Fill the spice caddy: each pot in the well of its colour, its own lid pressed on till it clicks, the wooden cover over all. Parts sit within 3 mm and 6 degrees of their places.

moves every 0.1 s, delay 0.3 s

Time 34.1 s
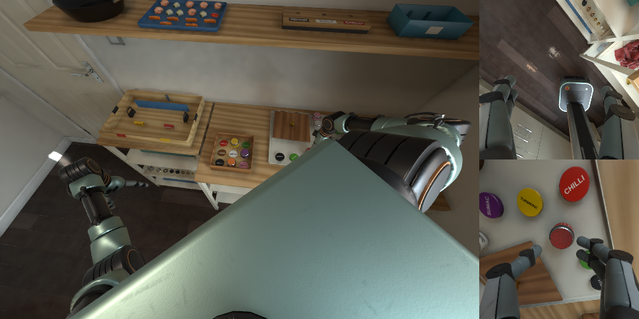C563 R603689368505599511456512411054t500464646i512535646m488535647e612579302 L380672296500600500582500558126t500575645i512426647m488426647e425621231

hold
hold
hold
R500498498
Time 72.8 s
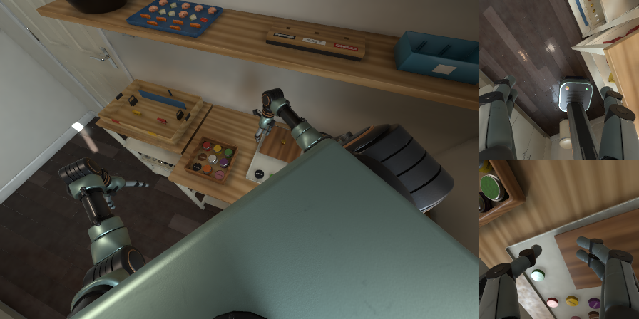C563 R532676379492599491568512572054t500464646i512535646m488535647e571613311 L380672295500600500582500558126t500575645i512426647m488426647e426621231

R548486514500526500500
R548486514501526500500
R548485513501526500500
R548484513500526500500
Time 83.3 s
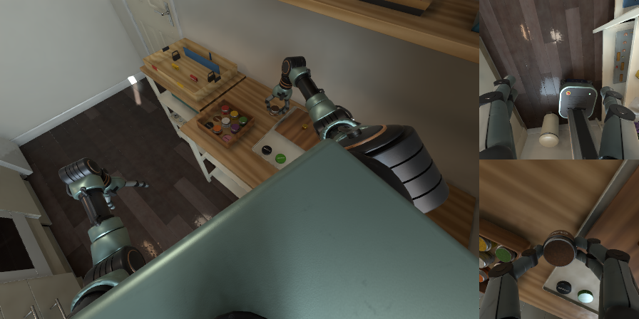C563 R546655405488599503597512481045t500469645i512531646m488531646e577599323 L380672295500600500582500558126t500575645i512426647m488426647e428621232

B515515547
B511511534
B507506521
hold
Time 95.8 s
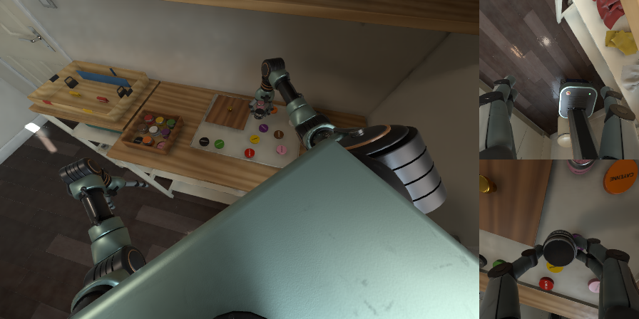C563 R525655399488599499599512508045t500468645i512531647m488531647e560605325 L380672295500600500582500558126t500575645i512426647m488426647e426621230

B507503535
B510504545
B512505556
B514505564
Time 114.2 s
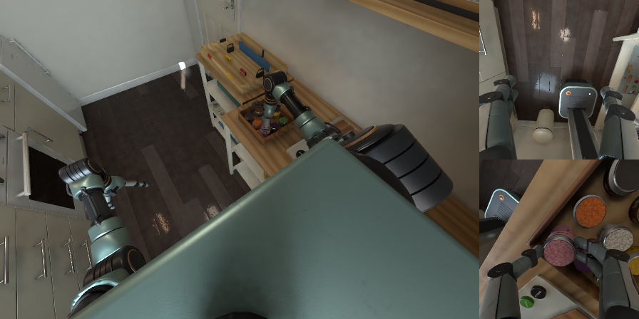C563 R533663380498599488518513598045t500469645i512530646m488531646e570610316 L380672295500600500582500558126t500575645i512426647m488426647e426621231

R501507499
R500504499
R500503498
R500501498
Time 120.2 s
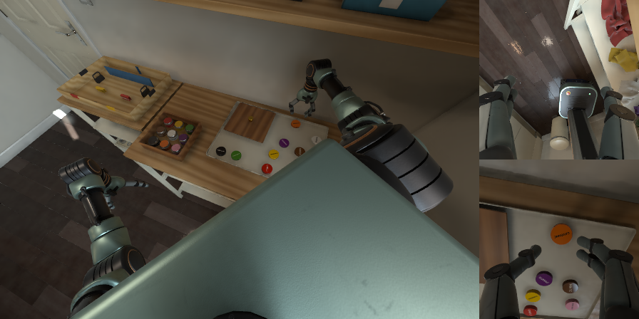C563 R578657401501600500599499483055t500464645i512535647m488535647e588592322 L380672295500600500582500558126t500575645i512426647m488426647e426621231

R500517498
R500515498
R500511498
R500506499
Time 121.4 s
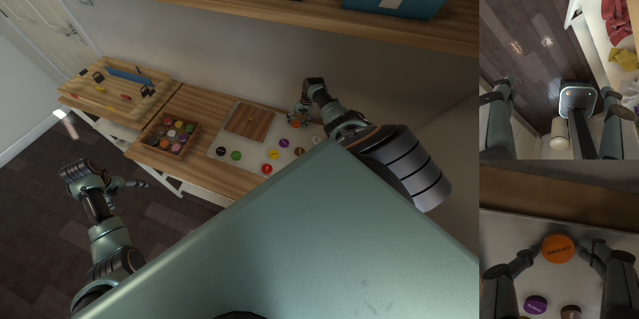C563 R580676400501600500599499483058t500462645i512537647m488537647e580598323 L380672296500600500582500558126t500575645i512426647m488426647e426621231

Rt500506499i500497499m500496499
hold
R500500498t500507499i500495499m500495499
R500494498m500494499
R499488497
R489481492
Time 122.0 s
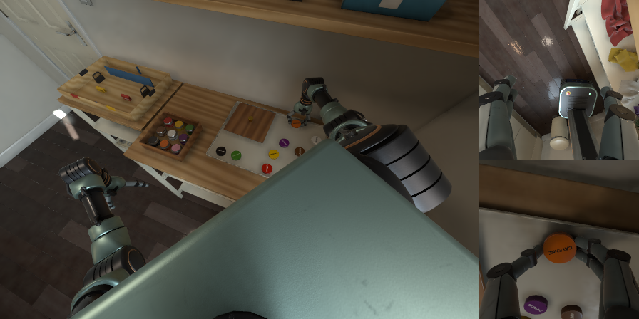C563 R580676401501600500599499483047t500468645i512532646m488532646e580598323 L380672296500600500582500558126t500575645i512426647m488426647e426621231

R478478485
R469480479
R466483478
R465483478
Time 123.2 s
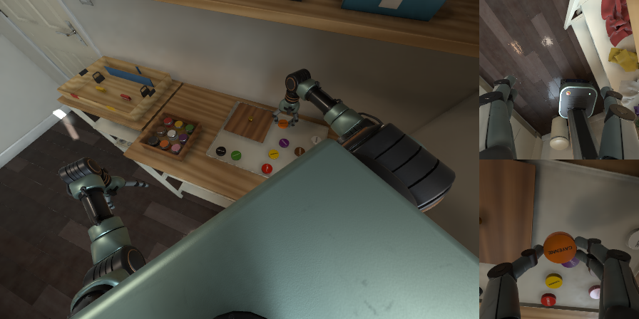C563 R555659385501600500598499482047t500468645i512531646m488532646e591598314 L380672296500600500582500558126t500575645i512426647m488426647e426621231

B502503507
B505509519
B508515531
B511521543
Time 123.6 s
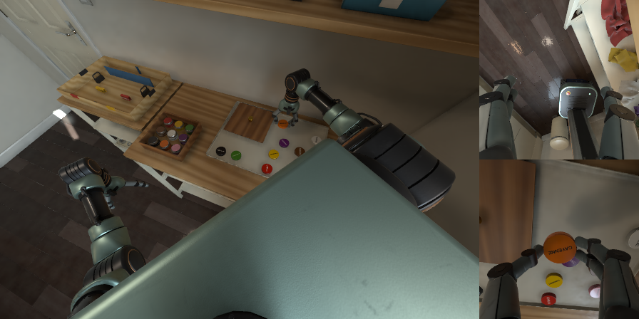C563 R555659385501600500598499482047t500468645i512531646m488532646e591598314 L380672296500600500582500558126t500575645i512426647m488426647e426621231

B513526554
B515530563
R500498498 B517534571
L500499498 B517535572
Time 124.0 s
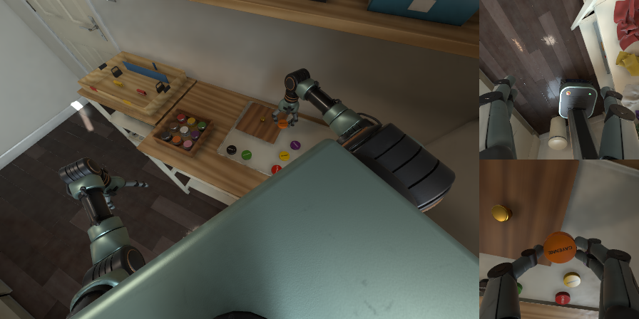C563 R554659385501600500598499482047t500468645i512531646m488532646e589598314 L379671295500600500582501558126t500575645i512426647m488426647e424621230

B517535574
B517536576
B517534572
B515531564
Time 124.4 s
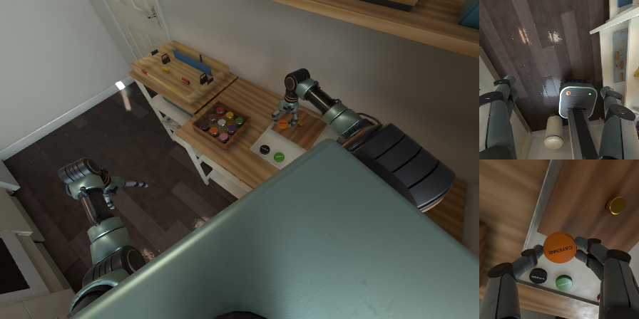C563 R555659385501600500598499482047t500468645i512531646m488532646e591598314 L380672295500600500582500558126t500575645i512426647m488426647e426621230

B513526555
B511521546
B509516535
B505510522
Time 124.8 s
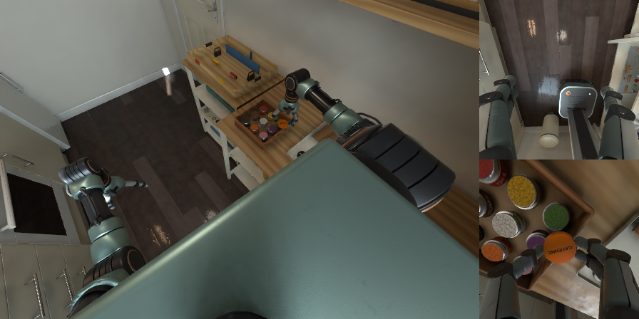C563 R556658385501600500598499482047t500468645i512531646m488532646e592598314 L380672295500600500582500558126t500575645i512426647m488426647e427621230

hold
hold
hold
hold
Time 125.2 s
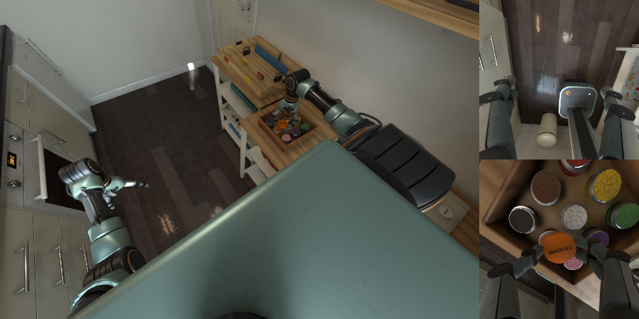C563 R556658385501600500598499482047t500468645i512531646m488532646e592598314 L381672295500600500582500558126t500575645i512426647m488426647e427621231

hold
hold
hold
hold
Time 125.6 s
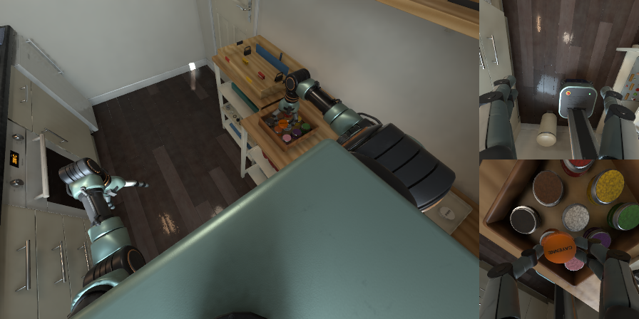C563 R555659385501600500598499482047t500468645i512531646m488532646e590598314 L380671296500600500582500558126t500575645i512426647m488426647e425621231

hold
hold
R496499492500501500500
R491499486
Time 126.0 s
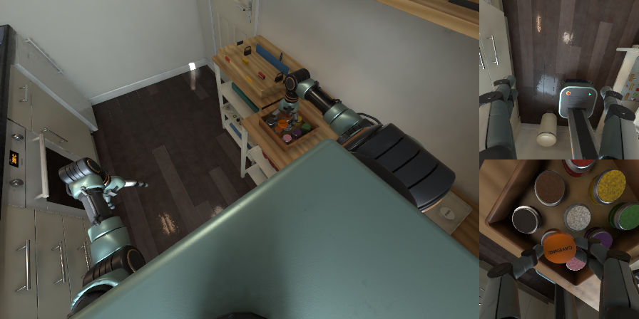C563 R555658385501600500598499482047t500468645i512531646m488532646e591598314 L380672296500600500582500558126t500575645i512426647m488426647e426621231

R490499484500502500500
R491500485
R494499490500501500500
hold
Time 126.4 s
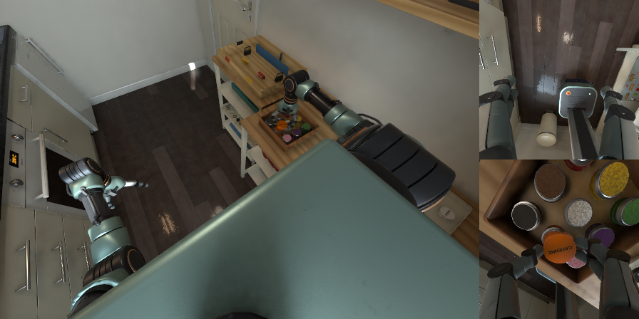C563 R553659383501600500598499481047t500468645i512531646m488532646e592598313 L380672295500600500582500558126t500575645i512426647m488426647e426621231

hold
R500499499
R500499499500500501500
R501498498501500503500
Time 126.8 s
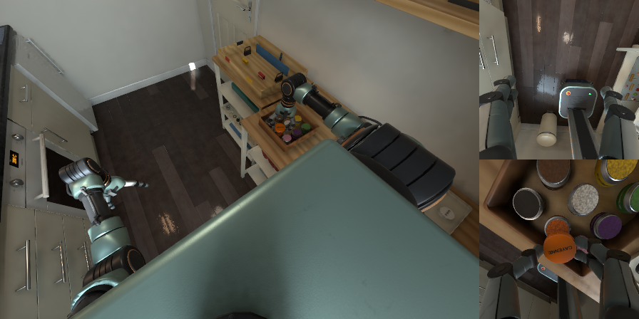C563 R551659379501600500598499480047t500468645i512531646m488532646e593598312 L380672296500600500582500558126t500575645i512426647m488426647e426621231

R502497498502500506500
R501497498502500507500
R500498498502500507500
R500498498
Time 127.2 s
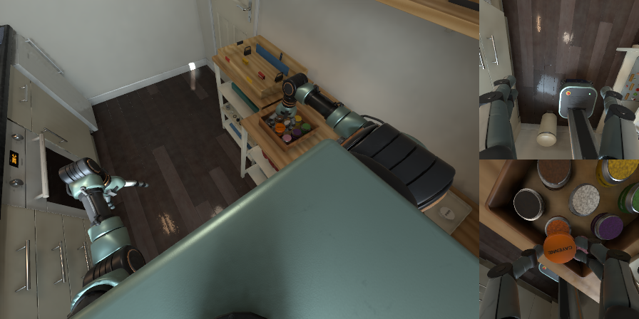C563 R551659379498600500598502480047t500468645i512531646m488532646e594597311 L380672296500600500582500558126t500575645i512426647m488426647e426621231

R500498499501500502500
hold
hold
R502503506t500508498m500494499
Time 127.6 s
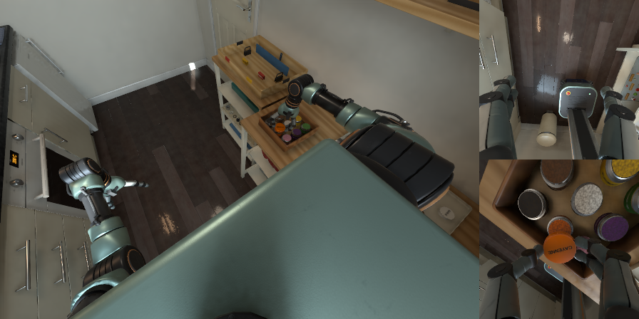C563 R551658379490599503597510480047t500468645i512531646m488532646e599591311 L380671296500600500582500558126t500575645i512426647m488426647e426621231

R503509513t500511497i500493499m500492499
R501512510i500492499
R500512504t500511498m500491499
R500509500
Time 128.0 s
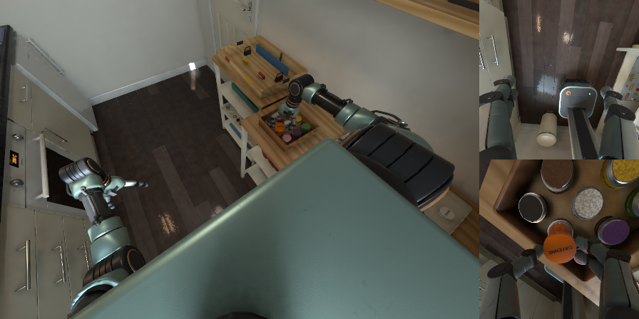C563 R551660382489599503597511480046t500468645i512531646m488532646e599592311 L380671296500600500582500558126t500575645i512426647m488426647e426621231

R500506498
R500505498
R500505499
R500505499
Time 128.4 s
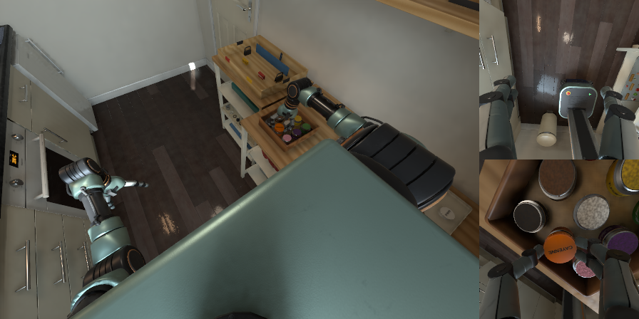C563 R552665384489599503597511480046t500469645i512531646m488532647e594598311 L380672295500600500582500558126t500575645i512426647m488426647e426621231

R500504499
hold
hold
R500501498500499500500
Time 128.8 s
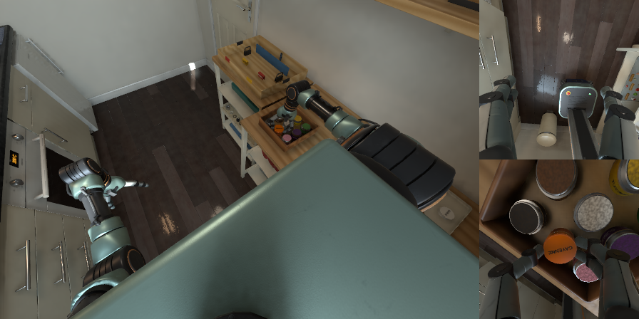C563 R552667384490599503597511480046t500469645i512531646m488531646e593599311 L380672296500600500582500558126t500575645i512426647m488426647e426621231

hold
R500501498500500500500
hold
hold
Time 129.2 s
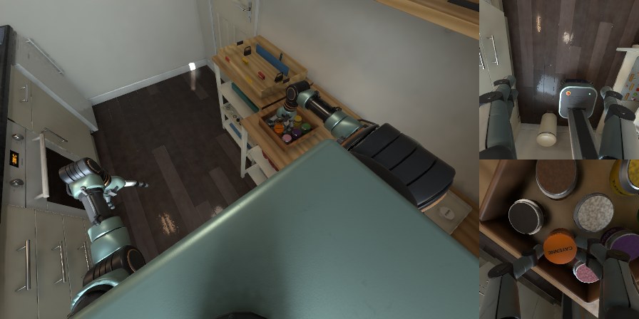C563 R552668384490599503598510481045t500468645i512531646m488531646e592600311 L380672296500600500582500558126t500575645i512426647m488426647e426621231

hold
hold
R500502499
hold
R500502498
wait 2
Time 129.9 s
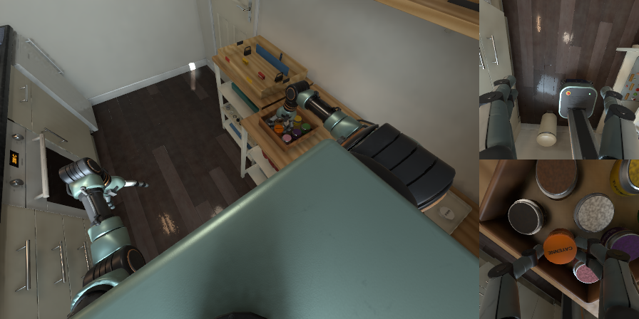C563 R552668384490599503598510480045t500468645i512531646m488531646e592600311 L380672296500600500582500558126t500575645i512426647m488426647e426621231

Rt500513497i500492499m500491499
R500503498t500514496i500491499m500490498
Rt500515496i500490499m500489498
R501504499
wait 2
R500503498t500511497i500493499m500492499
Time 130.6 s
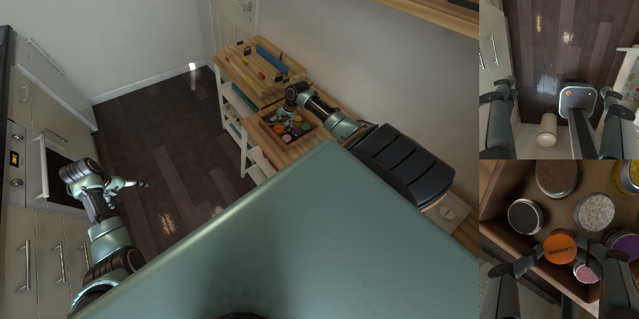C563 R552668384491600503598510480045t500469645i512530646m488531646e592600311 L380672296500600500582500558126t500575645i512426647m488426647e426621231

Rt500504499i500498500m500497500
R501502499t500499500i500501500m500501500
Rt500498500i500502500m500502500
R500500499t500498500i500504500m500504500
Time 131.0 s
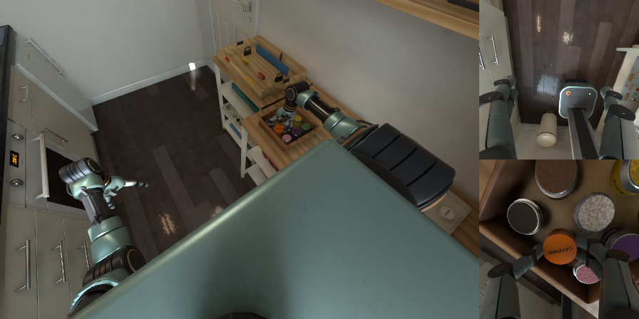C563 R552668384491600503598510480045t500468645i512530646m488531646e591601311 L380672296500600500582500558126t500575645i512426647m488426647e426621231

R500497498
R500488498t500499500
R502479500
R510473506500499500500
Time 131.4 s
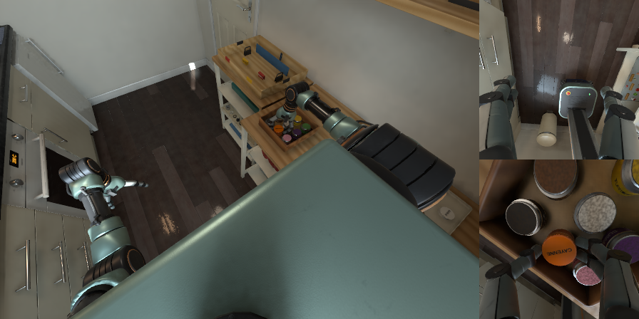C563 R552669384490599503598510480051t500465645i512533646m488533646e591601311 L380671296500600500582500558126t500575645i512426647m488426647e426621231

R518470512500496500500t500499500
R522480517500482499500i500501500
R524491519500467497500
R524498518500461496500
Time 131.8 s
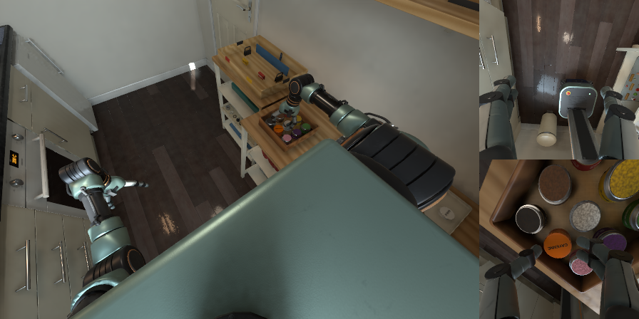C563 R555660386490599503598510481053t500464645i512534646m488535646e595595312 L380671296500600500582500558126t500575645i512426647m488426647e426621231

R524499518501460496500
R524500517502460496500
R524500517503460496500
R519500513503467497500
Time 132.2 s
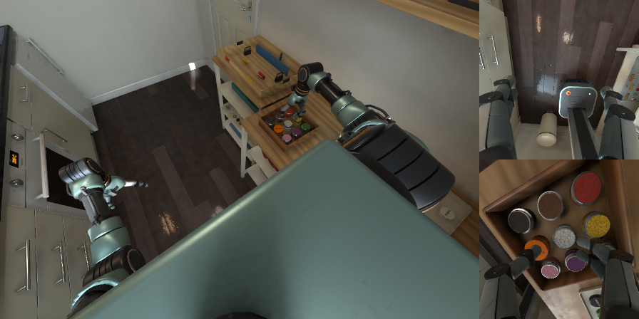C563 R565657394494600499596506528054t500464645i512535646m488535646e592593318 L380672296500600500582500558126t500575645i512426647m488426647e426621231

R514500510502475497500
R508500504501486498500
R502499500
hold
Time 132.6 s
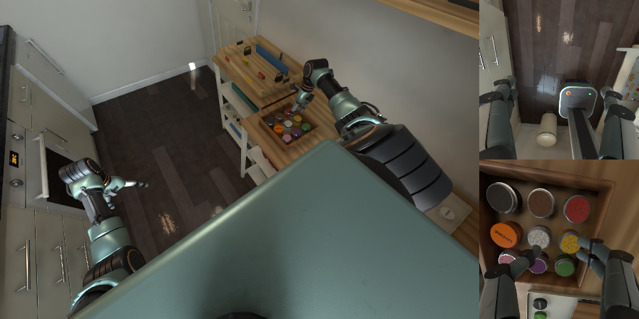C563 R575657402499600500568501573054t500464645i512535646m488535646e587593322 L380671295500600500582500558126t500575645i512426647m488426647e426621231

hold
hold
B498498494
B494495483
B489492471
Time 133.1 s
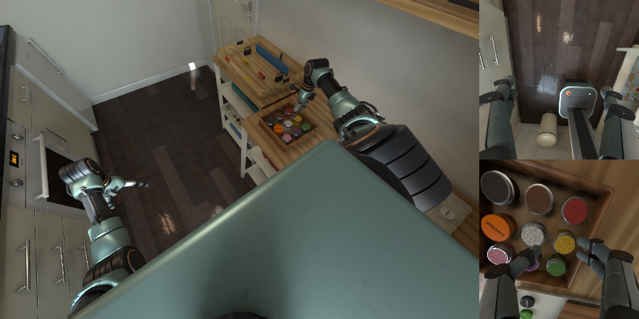C563 R576657403500600500562500578054t500464645i512535646m488535646e585593323 L380672295500600500582500558126t500575645i512426647m488426647e426621231

B485489460
B481487450
B477485442
B474483435
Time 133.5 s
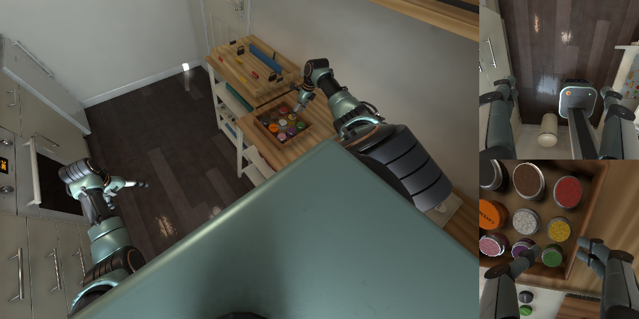C563 R577657402500600500562500578054t500464645i512535646m488535646e587593323 L381672295500600500582500558126t500575645i512426647m488426647e427621230

B472481428
B471481425
B470481422
B470481421
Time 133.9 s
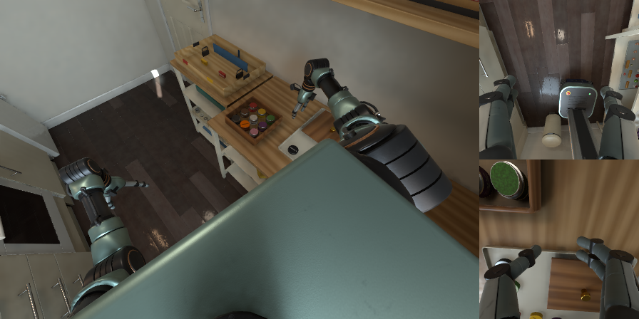C563 R576657402500600500562500578054t500464645i512535646m488535646e586593323 L380672295500600500582500558126t500575645i512426647m488426647e426621230

B472481425
B474482430
B475483436
B478485442
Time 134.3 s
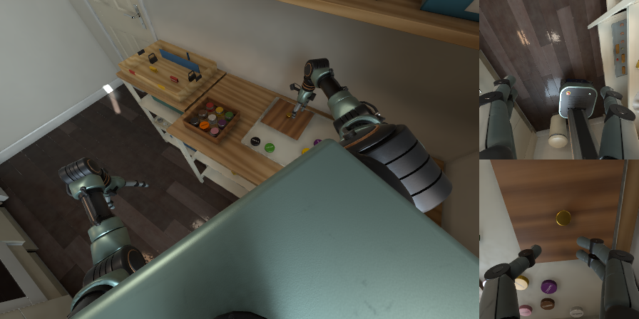C563 R576658402500600500562500578054t500464645i512535646m488535646e585593322 L380671295500600500582500558126t500575645i512426647m488426647e426621230

B482487451
B486490461
B489493473
B494496485
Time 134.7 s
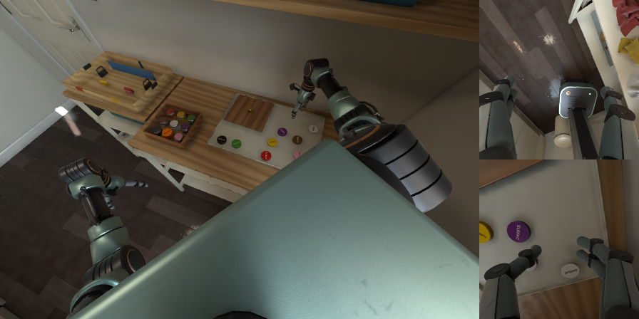C563 R575658402500600500562500578054t500464645i512535646m488535646e585593323 L379671295500600500582500558126t500575645i512426647m488426647e425621231

hold
hold
hold
hold
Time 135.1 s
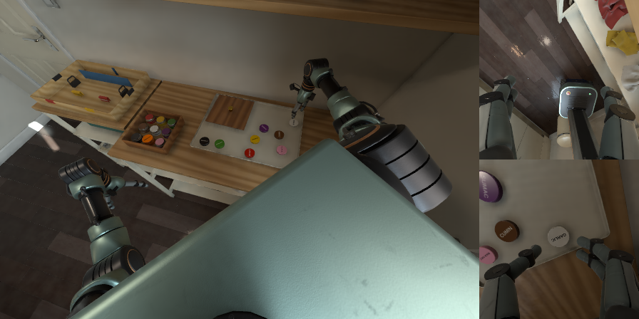C563 R575658403499600500562500578054t500464645i512535646m488535646e584593323 L379671296500600500582501558126t500575645i512426647m488426647e424621231

hold
hold
hold
hold
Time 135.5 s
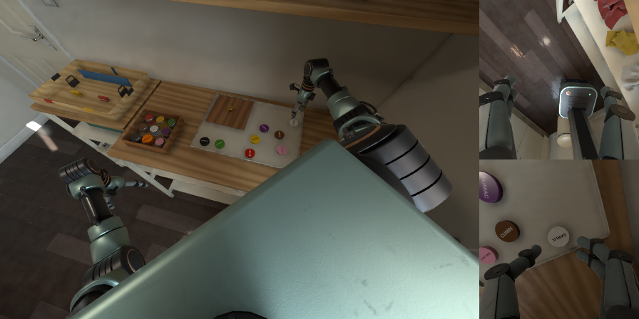C563 R576657403500600500562500578054t500464645i512535646m488535646e586593323 L380672295500600500582500558126t500575645i512426647m488426647e426621230

hold
hold
R501508497t500496500i500504500m500504500
R501518495501500499500
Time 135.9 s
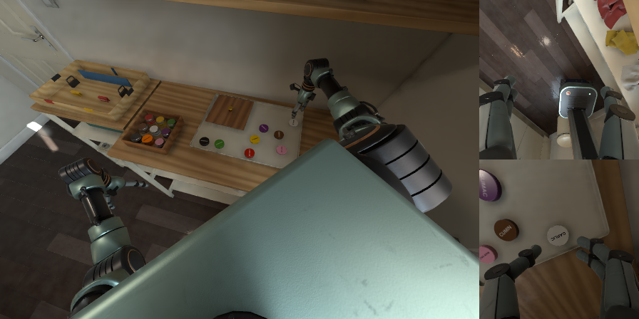C563 R576657403500600500562500578054t500464645i512535646m488535646e585593323 L380671296500600500582500558126t500575645i512426647m488426647e426621231

R500526496
R500527498
R500525498500500500500
R499520498
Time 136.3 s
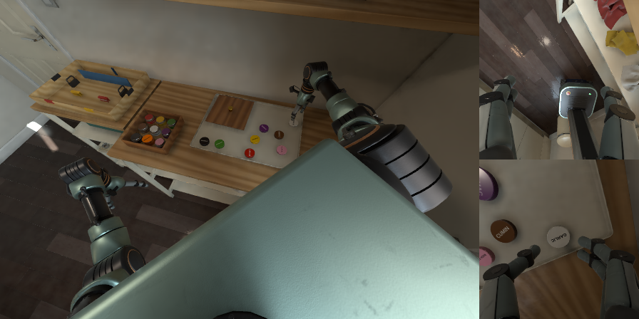C563 R576662402500600501562499578059t500461645i512538646m488537646e585594322 L380671295500600500582500558126t500575645i512426647m488426647e426621231

R500514498
R500508498
hold
hold
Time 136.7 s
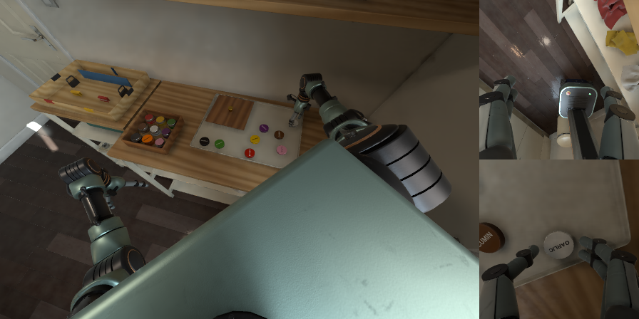C563 R576673402500600501562499578061t500460645i512539646m488538646e579598323 L380672295500600500582500558126t500575645i512426647m488426647e426621231

hold
R500500498t500508500i500492500m500492500
R500502498t500512500i500488500m500488500
Rt500512500i500488500m500488500
Rt500502500i500499500m500499500
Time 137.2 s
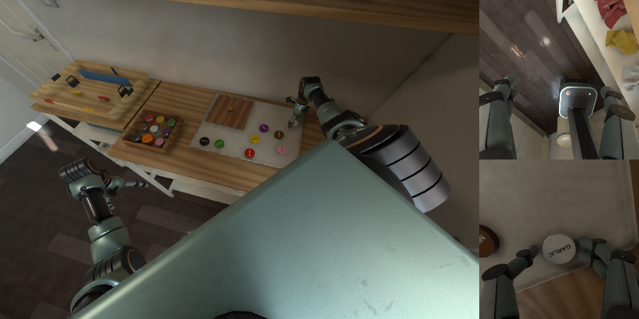C563 R576675402501600501562499578061t500460645i512538646m488538646e578598323 L380672295500600500582500558126t500575645i512426647m488426647e426621231

Rt500504499i500500499m500499500
R501502499t500506498i500498499m500497499
hold
R500500499t500507499i500496500m500496500
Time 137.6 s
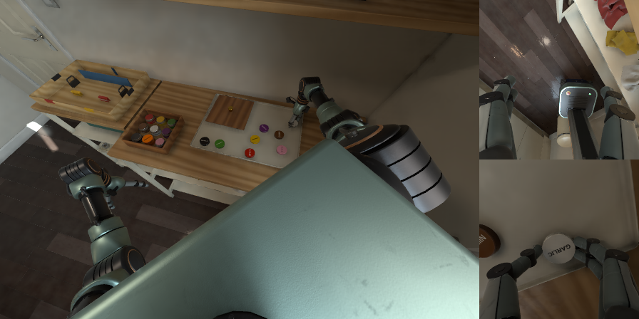C563 R576675402500600501562499578048t500466646i512531647m488531647e578598324 L380672296500600500582500558126t500575645i512426647m488426647e426621231

R500495498
R498489498m500495500
R490483494
R479480489500501500500
R471487484500505500500
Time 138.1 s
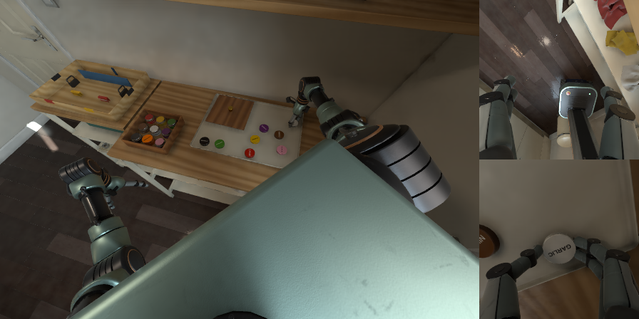C563 R576675402501600501562499578047t500467645i512531646m488531647e578598323 L380672296500600500582500558126t500575645i512426647m488426647e426621231

R466494483500508500500
R469499486500507500500
R478500490500505501500
R488499494500503501500
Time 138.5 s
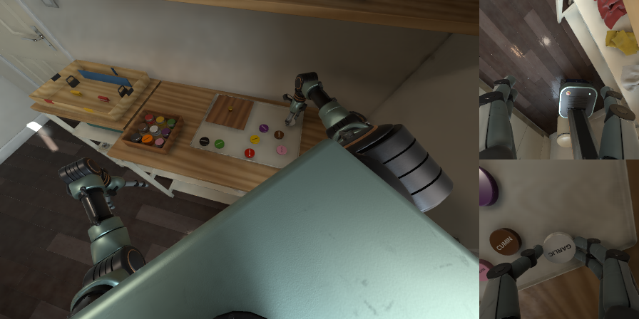C563 R568669398501600501565499576047t500467645i512531646m488531647e582599320 L380671295500600500582500558126t500575645i512426647m488426647e426621231

hold
hold
hold
hold
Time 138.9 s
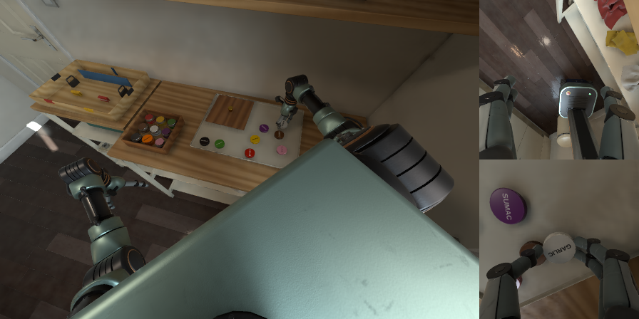C563 R558669394501600501571499571047t500467645i512531646m488531647e581603317 L380672296500600500582500558126t500575645i512426647m488426647e426621231

R500494499e497497501 L500495499e499495501
R500488498e497490501 L500488499e499488501
R500480498e498482501 L500481499e499481501
R500474498e499478501 L500475498e499478501
